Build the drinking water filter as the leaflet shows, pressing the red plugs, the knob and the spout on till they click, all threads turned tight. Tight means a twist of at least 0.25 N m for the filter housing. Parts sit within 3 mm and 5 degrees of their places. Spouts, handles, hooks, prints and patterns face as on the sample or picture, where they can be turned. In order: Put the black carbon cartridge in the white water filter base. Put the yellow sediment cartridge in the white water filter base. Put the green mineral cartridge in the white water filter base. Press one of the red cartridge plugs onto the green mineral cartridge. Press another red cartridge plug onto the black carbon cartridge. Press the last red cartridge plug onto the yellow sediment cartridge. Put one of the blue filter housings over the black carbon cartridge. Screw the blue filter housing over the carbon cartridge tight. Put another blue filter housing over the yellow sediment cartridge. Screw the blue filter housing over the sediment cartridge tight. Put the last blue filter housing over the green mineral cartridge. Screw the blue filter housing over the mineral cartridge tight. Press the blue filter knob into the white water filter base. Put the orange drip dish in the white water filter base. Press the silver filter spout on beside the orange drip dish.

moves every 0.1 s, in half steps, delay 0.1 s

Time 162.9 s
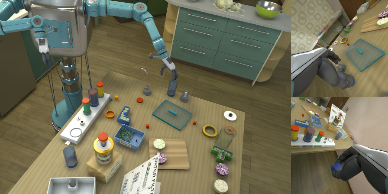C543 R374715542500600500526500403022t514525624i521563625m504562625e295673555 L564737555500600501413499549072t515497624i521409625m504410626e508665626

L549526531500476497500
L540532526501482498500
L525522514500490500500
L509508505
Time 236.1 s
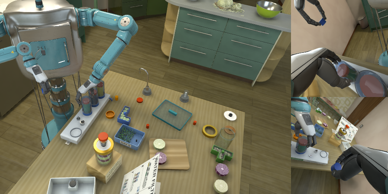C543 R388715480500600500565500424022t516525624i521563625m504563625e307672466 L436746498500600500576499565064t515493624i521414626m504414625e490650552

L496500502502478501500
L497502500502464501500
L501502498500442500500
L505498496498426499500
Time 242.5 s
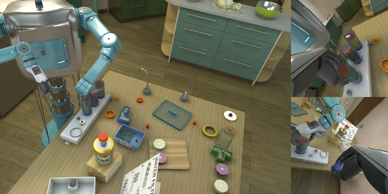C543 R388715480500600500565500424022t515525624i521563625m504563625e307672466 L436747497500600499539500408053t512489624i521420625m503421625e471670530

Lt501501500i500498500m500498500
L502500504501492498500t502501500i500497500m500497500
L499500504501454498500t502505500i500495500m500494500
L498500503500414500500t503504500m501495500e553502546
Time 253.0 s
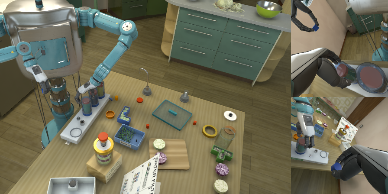C543 R388715480500600500565500424022t515525624i521563625m504563625e306672466 L436747498500600500588500547064t516493625i521414625m504414625e493661556

L500500500500472500500e488456483
L500500497500470500500
L500500500500472500500e473438466
L500500503502476501500e485464486
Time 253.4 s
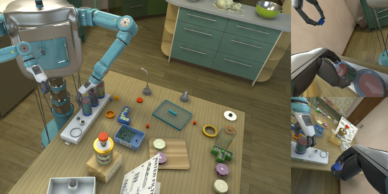C543 R388715480500600500565500424022t515525624i521563625m504563625e307672466 L436747498500600500576500564064t516493625i521414625m504414625e489649551

L499500502502480501500e504500505
L498498499500480500500e520532523
L500498497500478500500
L501500498500478500500
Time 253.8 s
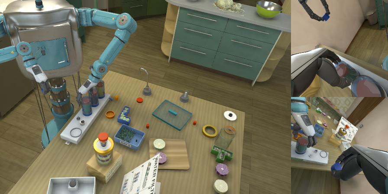C543 R388715480500600500565500424022t515525624i521563625m504563625e307672466 L436747498500600501566500575064t516493625i521414625m504414625e492654555

L501502498498480499500
L500500500498482499500
L500500500500482500500
L500500500500480500500
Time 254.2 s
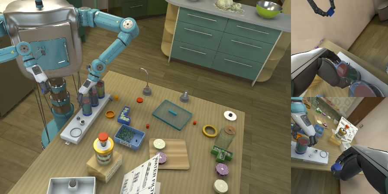C543 R388715480500600500565500424022t515525624i521563625m504563625e306672466 L436747498500600500554500584064t516493625i521414625m504414625e495661560

L501500498500480500500
L500500500500484500500
L500500500500490500500
hold
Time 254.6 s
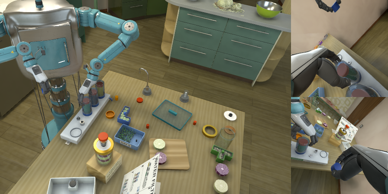C543 R388715480500600500565500424022t515525624i521563625m504563625e307672466 L436747498500600501543499590064t516493625i521414625m504414625e496665561

hold
R519520502500488500500 L500476500t500501500i500499501m500499501
R538542504500478500500 L504452501t500504500i500495501m500496501
R551558506500470500500 L530448503i500496500m500496500
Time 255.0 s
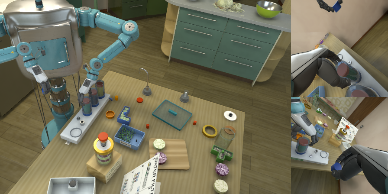C543 R390716480500600500567500426022t515525624i521563625m504563625e307673466 L436745498500600500542500591065t516493625i521413625m504413625e496664562

R558562507500464500500t500518495i499489496m501494498 L562462508500502500500e517468553
R561566507500462500500t500520494i499487496 L584486509500504500500e518494565
R561566507498462499500t501522493i499486495m501493497 L593512511500504500500e517516566
R561566507500462497500 L591532510500504500500e513524555
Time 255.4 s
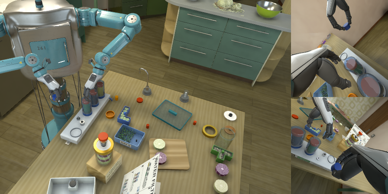C543 R403731481499600500585501447022t514526624i521563625m505563625e315681467 L450738499500600500544500590072t515497625i521409625m504409625e500660575

R558564507501462498500m500492497 L585544508500506500500e508528542
R552560505500464500500 L571558507e502536520
R548556504498464499500 L556568506500504500500e501530506
R540550503501464498500 L539574505501504498500
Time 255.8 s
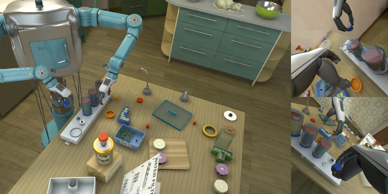C543 R415744483499600500596501472022t514526624i521563625m504563625e323686468 L466749501499600500546500589072t515497625i521409625m504409625e501666580

R535546504501466498500 L525574504500504497500
R532542502500476497500 L513570503498504499500
R530544503500484500500 L504560501500504500500
R523546503500486500500t503518495i499488496m500493497 L502536501
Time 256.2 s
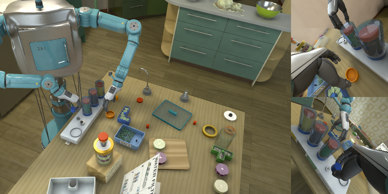C543 R422754483500600500600500493022t514526624i521563625m504563625e331688470 L471764502500600500549500587072t515497625i521409625m504409625e500674577

R516546502500488500500t503514496i499490497m500494498 L500514500
R507528501498492499500
Rt502515496
R500500500
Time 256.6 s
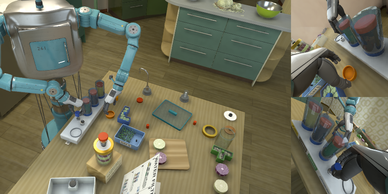C543 R425762484500600500600500501022t516525624i521563625m504562625e334691472 L471767502500600501549499587072t515497625i521409625m504409625e499675576

hold
hold
R500500500
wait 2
R501512498502500497500
R501522498e502506504
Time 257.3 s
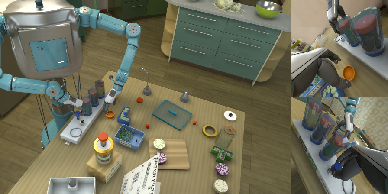C543 R426763484501600500600499501022t516525624i521563625m504562625e333692472 L471767502500600501549499587072t515497625i521409625m504409625e499675576

R498524499504500498500
R500518500
R500520500500500500500
R502520501
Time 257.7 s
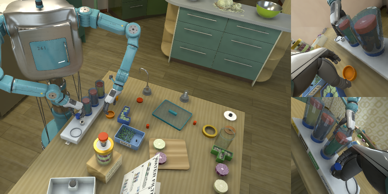C543 R426767484502600502600498501022t516525624i521563625m504562625e334693473 L471767502500600501549499587072t515497625i521409625m504409625e499674576

R502512501
hold
Rt501518495i499489496
Rt501520494i499488496m501494497
R500504500t502527491i499484494m501492496
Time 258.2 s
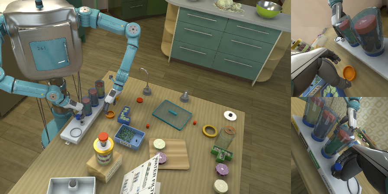C543 R426768484502600501600498501022t515525624i521562625m504562625e334694473 L471767502500600501549499587072t515497625i521409625m504409625e499674576

R500510500t504537484i499477490m501488494
R500514500t504538484i499476490
R500520500t504539483i499475489m500487495
R500526500
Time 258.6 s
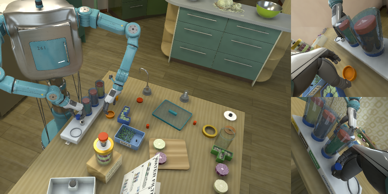C543 R426769484502600501600498501021t515525624i521561625m505561624e334694474 L471767502500600501549499587072t515497625i521409625m504409625e499674576

R499530502
R499534502
hold
R496530502
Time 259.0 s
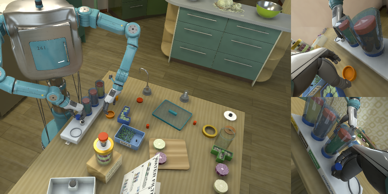C543 R426770483503600501600497501019t515524624i524558624m504559623e335695474 L471767502500600500549499587072t515497625i521409625m504409625e499674576

hold
hold
R497520500
R497510500
R499500502
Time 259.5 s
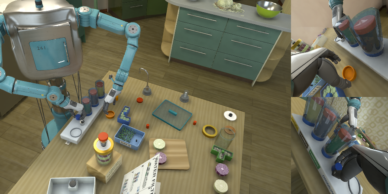C543 R426770484502600501600498501019t515525624i524558624m504560624e335695474 L471767502500600501549499587072t515497625i521409625m504409625e499675576

R499494502
R499494502
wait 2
Rt502521494i497488495m500493497 L498500499t500506500i500494500m500494500
R500500500t501500500i500499500m500499500 L498500496t500507500i500493500
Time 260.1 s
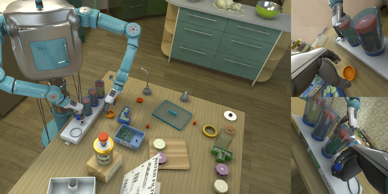C543 R426769484502600501600498501020t515525624i524559625m504561625e334695474 L471767502500600501549499587073t515497625i521409625m504409625e499674576

R500502500t500499500i500501500m500501500 Lm500495500
Rt500499500i501501500m500502500
R499502502t500499500i500501500m500502500
Rt500498500i500502500m500503500
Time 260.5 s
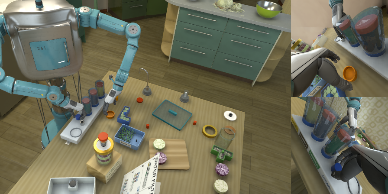C543 R426769484502600501600498501025t515522624i525562625m504563625e334695474 L471767502500600501549499587086t515504625i521403625m504403625e499674576

Rt500494500i499510500m500511500
R500496500t500493500i498513500m500513500
R498470499t500497500i498511500
R491446495i498506500
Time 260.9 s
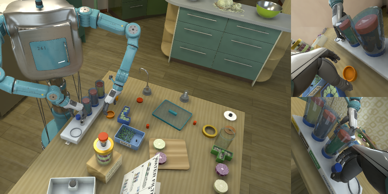C543 R426768484502600501600498501042t515516624i523573625m504574625e334695474 L471767502500600501549499587086t515504625i521403625m504403625e499675576

R459442484e454460474
R424454474500502500500i499501500e422460473
R405468466i499500500
R400480466500502503500
